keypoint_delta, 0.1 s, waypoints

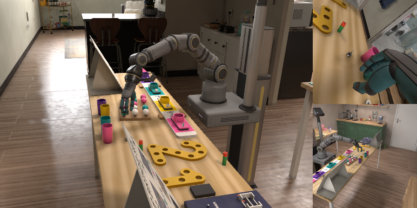R -105 499 1199, 1 100 1, -45 1 -89, 26, tips 12 19 104, 18 58 105, 4 58 105. Base. Camera 589, 1 36 93, 100 -2 0

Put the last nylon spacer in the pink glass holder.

R424515535510500492490500506t500500500i500500500m499499500 B500501500
